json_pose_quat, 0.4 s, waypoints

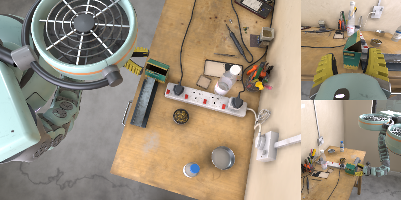R 86 431 834, 71 69 -13, 70 -68 23, 68. Camera 506 230 1747, -28 15 -95, 49 87 0
{"arm": {"position": [0.086, 0.431, 0.834], "rotation": [0.176, -0.659, -0.360, -0.636], "gripper": 0.068}}

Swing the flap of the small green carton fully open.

{"arm": {"position": [0.082, 0.437, 0.854], "rotation": [0.078, -0.616, -0.398, -0.675]}}
